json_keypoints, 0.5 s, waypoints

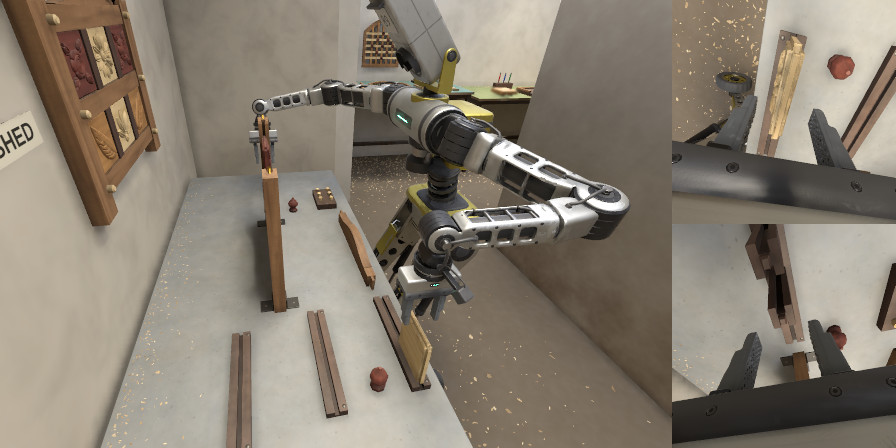R 501 -453 160, 0 25 -97, -100 -1 0, 50. L 217 469 161, 0 -1 -100, 100 0 -1, 55. Base. Camera 508 930 695, -19 -83 -53, -98 21 3
{"right": {"points": [501.3, -482.7, 276.0, 535.9, -453.0, 159.7, 466.2, -453.4, 159.7]}, "left": {"points": [217.6, 470.0, 281.5, 254.3, 468.8, 161.3, 179.7, 468.6, 161.7]}, "base": [0.0, 0.0, 0.000]}

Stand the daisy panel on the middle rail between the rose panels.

{"right": {"points": [501.5, -482.9, 276.0, 536.1, -453.2, 159.7, 466.4, -453.6, 159.7]}, "left": {"points": [216.6, 471.4, 280.5, 253.7, 471.6, 160.4, 179.1, 471.4, 160.6]}, "base": [-0.1, 0.0, 0.000]}
